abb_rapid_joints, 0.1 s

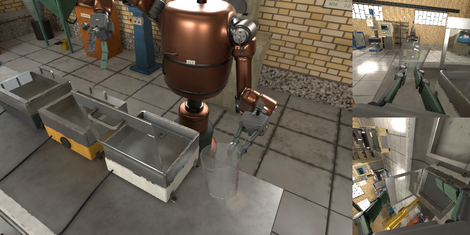R joints 132 82 -120 117 -85 31 -58, 578 -156 1319, 66 38 -64, -56 -32 -77, 138. L joints 0 10 24 131 37 -55 151, 574 449 1137, 99 -7 -14, -10 -98 -20, 21. Torso joints 521. Camera 1167 569 1730, -67 -41 -62, -52 85 0
T_ROB_R: MoveAbsJ [131.9,82.4,-120.3,116.9,-85.2,30.7,-57.7], vmax, fine, tool0;
T_ROB_R: g_MoveTo 137.6;
T_ROB_L: MoveAbsJ [0.1,10.2,24.2,130.9,37.1,-54.8,151.4], vmax, fine, tool0;
T_ROB_L: g_MoveTo 20.7;
Set_torso [520.6];

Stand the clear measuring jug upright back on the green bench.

T_ROB_R: MoveAbsJ [131.9,82.5,-120.3,116.9,-85.2,30.7,-57.8], vmax, fine, tool0;
T_ROB_L: MoveAbsJ [0.2,4.8,27.1,123.8,36.9,-49.9,153.5], vmax, fine, tool0;
T_ROB_L: g_MoveTo 0.3;
